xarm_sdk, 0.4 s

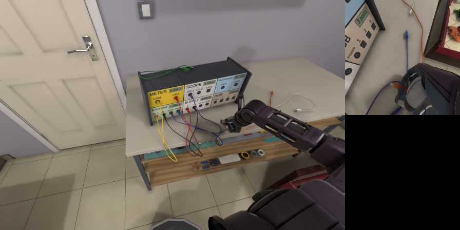R 430 -411 846, 56 47 -68, -14 -76 -64, 1, tips 15 28 90, 17 46 92, 5 38 52, -9 36 47, -18 35 43. Base. Head -22 47. Camera 124 -31 1363, 64 -25 -73, -37 -93 0
arm.set_servo_cartesian([429.6, -410.8, 846.4, -136.7, -21.3, -29.1])
arm.set_gripper_position(13)
arm.move_thumb(14.9, 28.2, 90.3)
arm.move_index(16.6, 46.3, 91.8)
arm.move_middle(5.1, 37.6, 51.9)
arm.move_ring(-8.9, 36.1, 46.7)
arm.move_little(-18.5, 35.3, 42.5)
base.move(0.0, 0.0, 0.0)
head.move(-21.7, 46.8)

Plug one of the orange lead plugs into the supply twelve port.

arm.set_servo_cartesian([429.6, -411.0, 846.3, -136.6, -21.2, -29.1])
arm.set_gripper_position(6)
arm.move_thumb(15.1, 37.3, 85.6)
arm.move_index(17.5, 37.5, 86.0)
arm.move_middle(5.0, 37.6, 52.3)
arm.move_ring(-8.6, 35.9, 46.8)
arm.move_little(-18.1, 34.9, 42.8)
base.move(-4.5, 31.3, 0.0)
